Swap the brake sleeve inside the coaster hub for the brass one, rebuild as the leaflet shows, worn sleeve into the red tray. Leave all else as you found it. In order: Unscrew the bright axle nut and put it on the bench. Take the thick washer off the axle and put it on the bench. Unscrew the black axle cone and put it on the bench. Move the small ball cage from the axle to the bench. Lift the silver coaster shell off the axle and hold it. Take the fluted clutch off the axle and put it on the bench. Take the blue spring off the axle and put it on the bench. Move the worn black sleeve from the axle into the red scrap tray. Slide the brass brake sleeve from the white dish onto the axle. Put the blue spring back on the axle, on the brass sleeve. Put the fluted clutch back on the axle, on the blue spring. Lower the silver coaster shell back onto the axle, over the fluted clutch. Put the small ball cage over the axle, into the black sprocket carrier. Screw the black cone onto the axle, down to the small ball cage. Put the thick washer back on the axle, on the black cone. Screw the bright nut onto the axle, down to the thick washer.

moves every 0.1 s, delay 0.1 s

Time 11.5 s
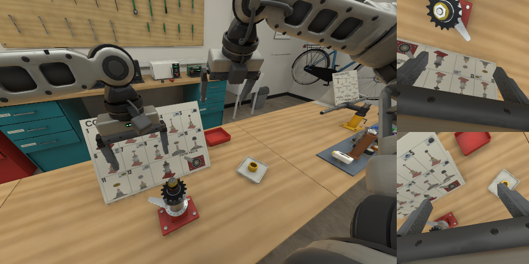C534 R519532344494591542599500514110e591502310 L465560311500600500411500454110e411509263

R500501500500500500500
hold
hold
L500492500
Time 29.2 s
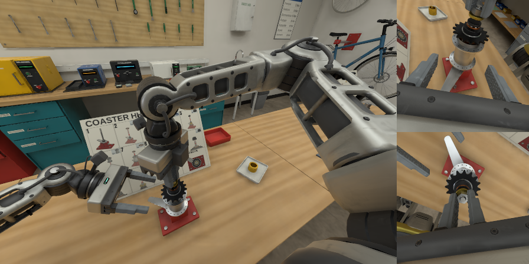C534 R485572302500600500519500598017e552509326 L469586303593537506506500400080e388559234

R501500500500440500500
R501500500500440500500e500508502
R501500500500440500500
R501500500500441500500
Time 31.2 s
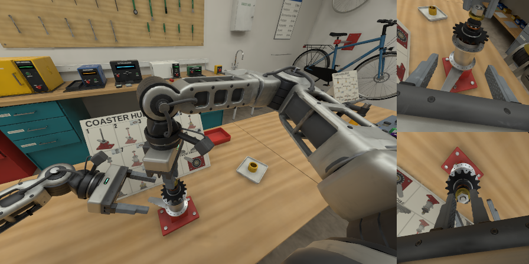C534 R485571302500600500470500405025e552520329 L469586303593537506506500400080e388559234

R500500500500559500500e500491498
R500500500500559500500
R500500500500560500500
R500500500500560500500
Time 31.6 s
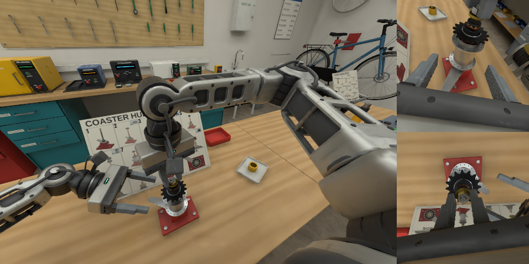C534 R485571302500600500413500451025e552518328 L469586303593537506506500400080e388559234

R500500500500560500500e501491498
R500500500500560500500
R500500500500560500500
R500500500500559500500
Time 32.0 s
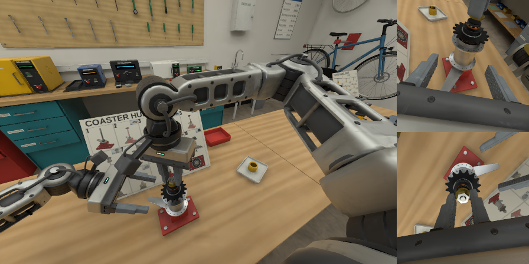C534 R485571302501600500411500546025e552514328 L469586303593537506506500400080e388559234

R500500500500559500500e501488497
R500500500500560501500
R500499500501560500500
R500500500500560500500
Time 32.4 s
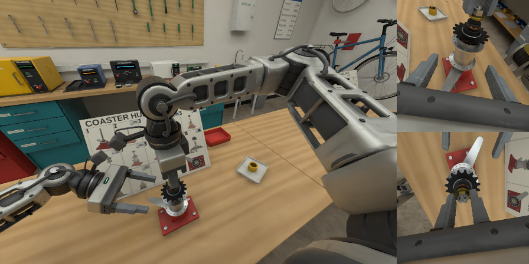C534 R485571302500600500467500594025e552510327 L469586303593537506506500400080e388559234

R500500500500559500500
R500500500500559500500e500488496
R500500500500560500500
R500500500500560500500
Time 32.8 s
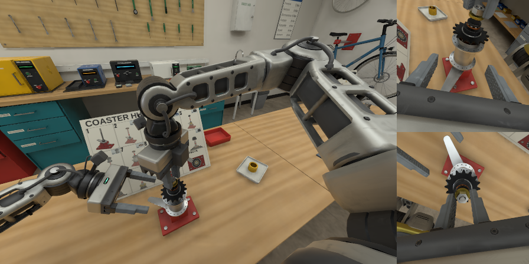C534 R485571302500600500551500586025e552507325 L469586303593537506506500400080e388559234

R500500500500560500500
R500500500501559500500
R500500500500559500500e499486494
R500500499500560500500
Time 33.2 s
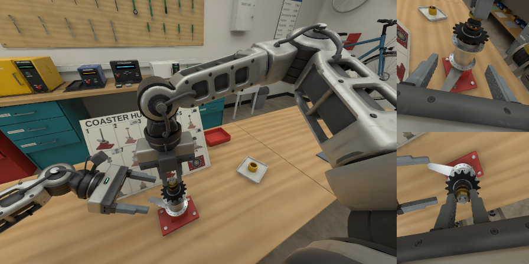C534 R485572302500600500600500505025e552501323 L469586303593537506506500400080e388559234

R500499500500556500500
R500500500500535500500
R500500501500513500485
hold
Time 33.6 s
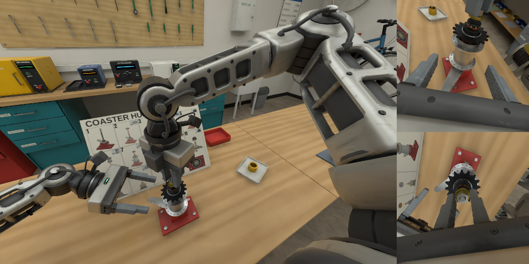C534 R485572302500600500584500446025e552498322 L469586303593537506506500400080e388559234

R500500500500500500500
hold
R500500500500496500500
R500499500500476500500
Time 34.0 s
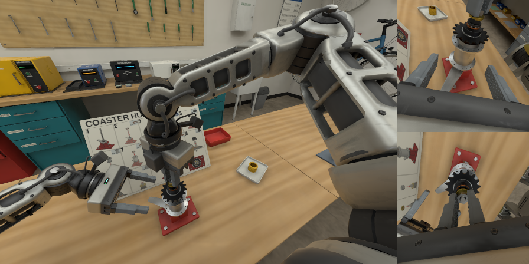C534 R485572302500600500584500446017e552498322 L469586303593537506506500400080e388559234

R500499500500453500500
R500499500500442500500e501509504
R500499500500440500500
R500499500500440500500
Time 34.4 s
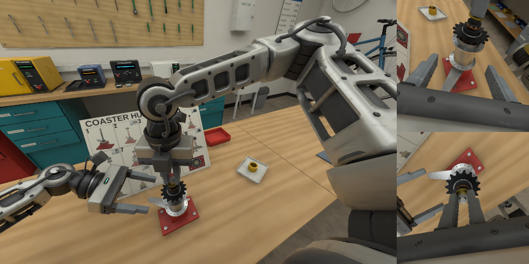C534 R485571302500600500598500519017e552502324 L469586303593537506506500400080e388559234

R500499500500440500500
R500499500500440500500
R501499500500440500500e501509503
R501499500500440500500
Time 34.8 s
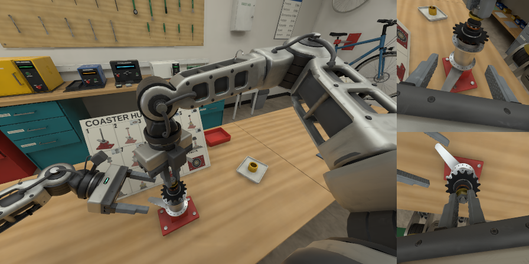C534 R485571302500600500558500582017e552506325 L469586303593537506506500400080e388559234

R501499500500440500500
R501499500500439500500
R501499500500439500500e500507502
R501499500500440500500
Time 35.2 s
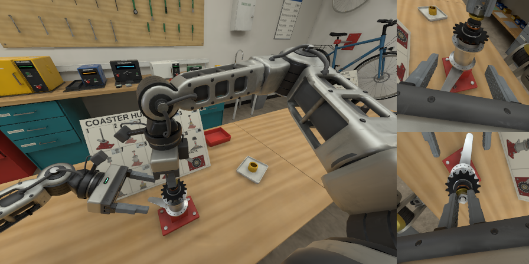C534 R485571302500600500463500593017e553511327 L469586303593537506506500400080e388559234

R501499500500440500500
R501499500500440499500
R501499500500440499500e500506502
R501499500500440500500
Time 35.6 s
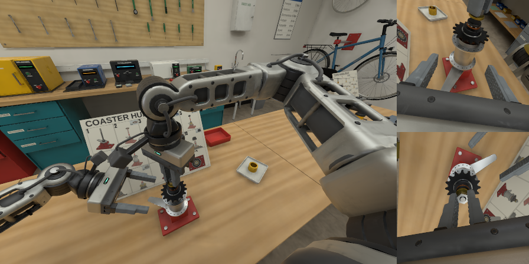C534 R485571302500600500409500541017e552515328 L469586303593537506506500400080e388559234

R501499501500440500500
R500499501500440500500e499506501
R500499501500440500500
R500499500500439500500
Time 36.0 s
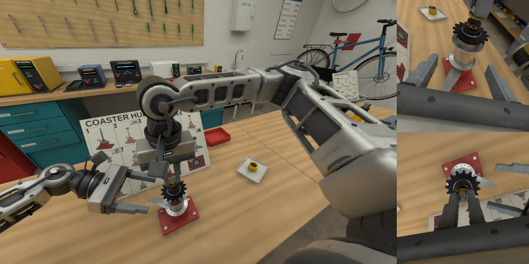C534 R485571302500600500410500456017e552517328 L469586303593537506506500400080e388559234

R500499500501439500500
R500499500501440500500e499504501
R500499500500444500500
R500499500500464500500
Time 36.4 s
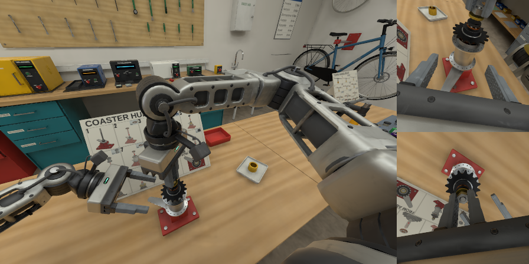C534 R485571302500600500486500401017e552521329 L469586303593537506506500400080e388559234

R500500500500486500500
hold
hold
R500500500500500500510
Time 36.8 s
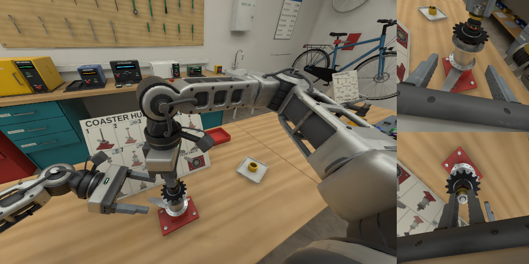C534 R485571302500600500498500400017e551522329 L469586303593537506506500400080e388559234

R500500500500500500508
hold
hold
R500500500500504500500
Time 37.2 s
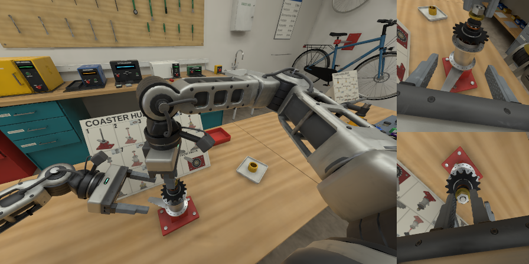C534 R485571302500600500498500400025e551522329 L469586303593537506506500400080e388559234

R500500500500525500500
R500500500500546500500e501493499
R500500500500557500500
R500500500500560500500
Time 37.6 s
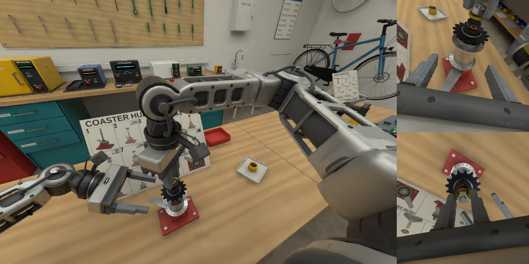C534 R485571302500600500446500416025e552520329 L469586303593537506506500400080e388559234

R500500500500560500500
R500500500500559500500e500491498
R500499500500559500500
R500499500500560500500
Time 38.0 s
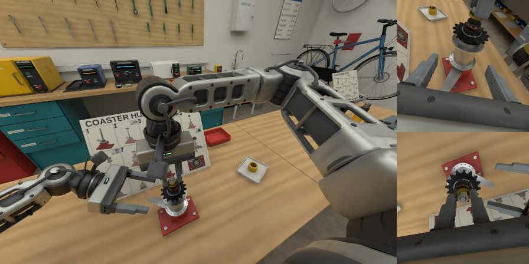C534 R485571302500600500401501488025e552516328 L469586303593537506506500400080e388559234

R500500500500560500500e501491498
R500500500500560501500
R500500500500560501500
R501500500500560500500
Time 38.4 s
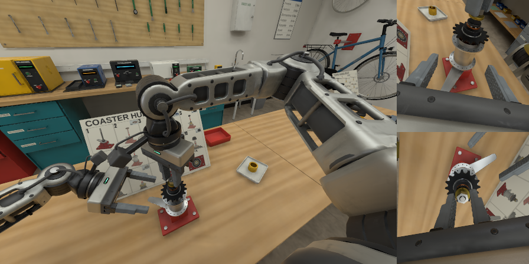C534 R485571302500600500420500560025e552514328 L469586303593537506506500400080e388559234

R500500500500559500500e500489497
R500500500500559500500
R500500500500560500500
R500500500500560500500
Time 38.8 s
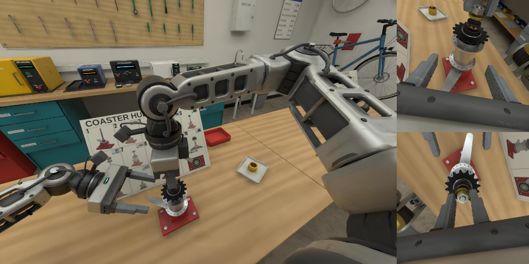C534 R485571302500600500494500600025e552510327 L469586303593537506506500400080e388559234

R499500500500560500500e500488496
R500500500500559500500
R500499500500559500500
R500500500500560500500
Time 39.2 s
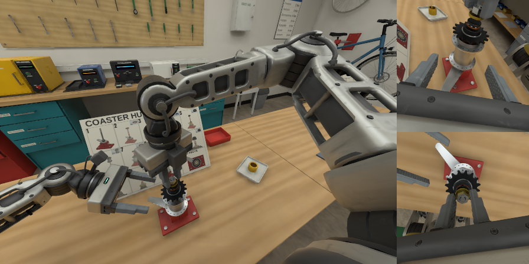C534 R485571302500600500573500569025e552506325 L469586303593537506506500400080e388559234

R500500500501560500500
R500500500500559500500e499486494
R500500499500559500500
R500500500500556500500
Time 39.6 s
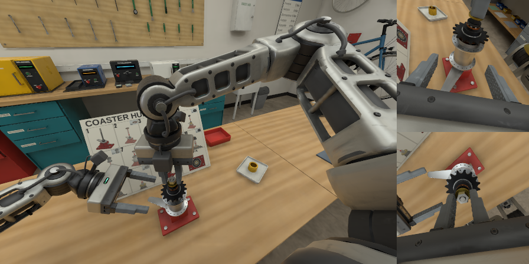C534 R485571302500600500597500478025e552500322 L469586303593537506506500400080e388559234

R500500500500536500500
R500500500500514500485
hold
hold
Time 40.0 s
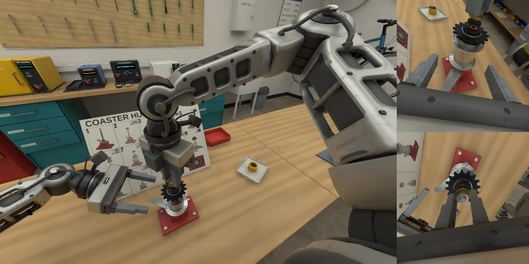C534 R485571302500600500585500447016e552498322 L469586303593537506506500400080e388559234

hold
R500500500500495500500
R500500500500475500500
R500500500500454500500
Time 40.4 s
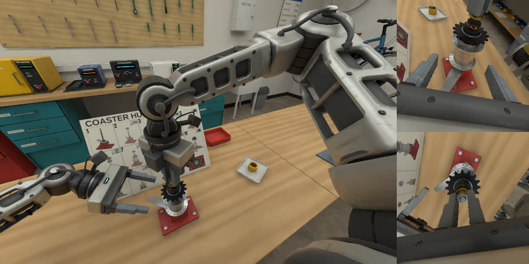C534 R485571302500600500589500453017e552498322 L469586303593537506506500400080e388559234

R500500500500443500500
R500500500500441500500e501509504
R500500500500440500500
R500500500500440500500
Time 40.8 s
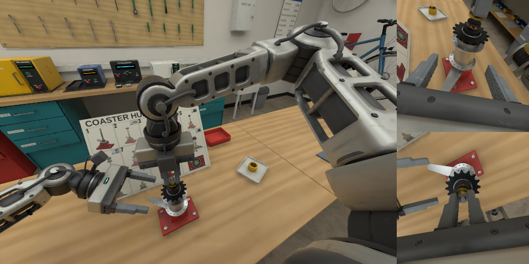C534 R485571302500600500594500533017e552503324 L469586303593537506506500400080e388559234

R500500500500440500500
R500500500500441500500
R500500500500441500500e500508503
R500500500500440500500
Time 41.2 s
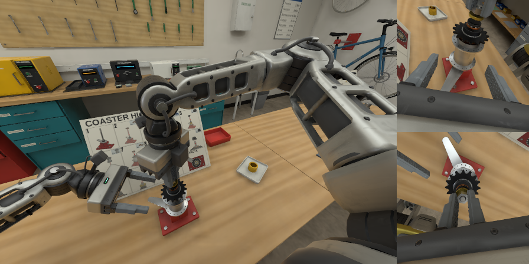C534 R485571302500600500525500597017e552508326 L469586303593537506506500400080e388559234

R500500500500440500500
R500500500500440500500
R500500500500440500500e500507502
R500500500500440500500
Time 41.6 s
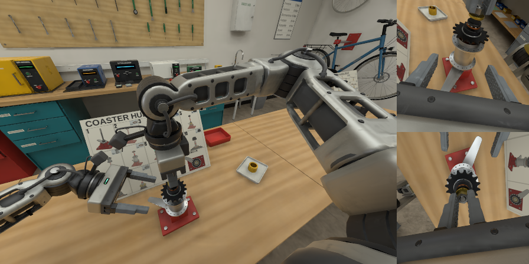C534 R485571302500600500451500587017e552512327 L469586303593537506506500400080e388559234

R500500500500441499500
R500500500500441500500
R500500500500440500500
R500500500500440500500e500505501
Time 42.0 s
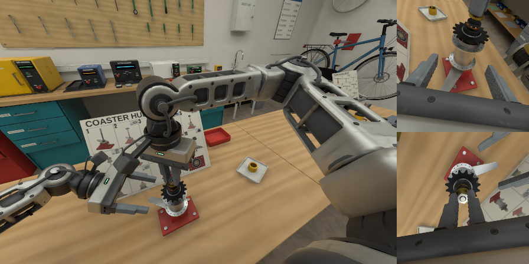C534 R485571302500600500402500519017e552516328 L469586303593537506506500400080e388559234

R500500500500440500500
R500500500500440500500
R501500500500440500500
R501500500500441500500e500506501
